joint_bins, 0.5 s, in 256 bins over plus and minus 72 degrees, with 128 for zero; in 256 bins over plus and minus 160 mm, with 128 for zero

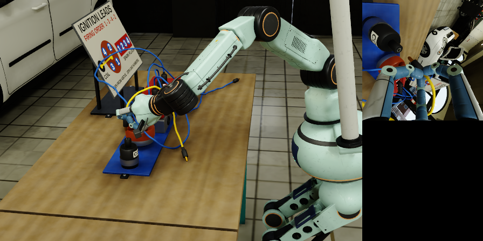R joints -50 43 71 -77 72 111, 571 360 173, 77 -44 -47, 43 -18 88, 2, tips 0 -7 128, 9 2 134, -10 1 134. Torso joints 210. Base. Camera 155 1640 770, 17 -89 -42, -98 -17 -3

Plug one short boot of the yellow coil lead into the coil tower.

128 130 125 131 128 124 0 128 128 128 128 128 128 128 128 128 128 128 128 128
